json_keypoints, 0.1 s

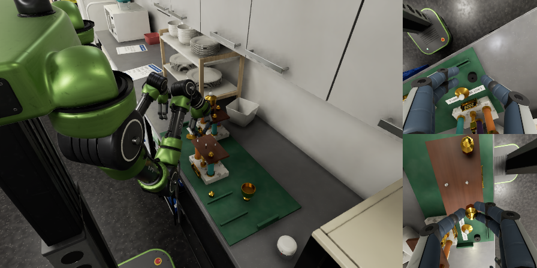R 468 131 1200, 0 -1 -100, -100 4 0, 15, tips 0 -16 145, 12 16 146, -12 17 147. L 402 422 1142, 0 0 -100, 55 84 0, 39, tips 0 28 145, 12 -28 147, -12 -28 146. Base. Camera 82 -623 1856, 36 70 -62, 89 -46 -1
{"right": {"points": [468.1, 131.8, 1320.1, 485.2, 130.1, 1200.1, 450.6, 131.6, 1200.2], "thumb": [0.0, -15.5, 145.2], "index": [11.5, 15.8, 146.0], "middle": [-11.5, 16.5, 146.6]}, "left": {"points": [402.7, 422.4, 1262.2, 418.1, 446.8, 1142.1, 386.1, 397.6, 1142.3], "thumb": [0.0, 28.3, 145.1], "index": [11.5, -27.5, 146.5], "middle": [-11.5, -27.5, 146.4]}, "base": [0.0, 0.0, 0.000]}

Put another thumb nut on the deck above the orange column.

{"right": {"points": [459.9, 143.4, 1303.4, 469.7, 142.9, 1183.4, 449.3, 143.5, 1183.5], "thumb": [0.0, -4.7, 141.3], "index": [11.5, 8.3, 143.2], "middle": [-11.5, 6.9, 143.1]}, "left": {"points": [402.8, 422.0, 1262.3, 418.3, 446.5, 1142.2, 386.2, 397.1, 1142.4], "thumb": [0.0, 28.4, 145.0], "index": [11.5, -27.7, 146.4], "middle": [-11.5, -27.5, 146.1]}, "base": [0.0, 0.1, 0.000]}
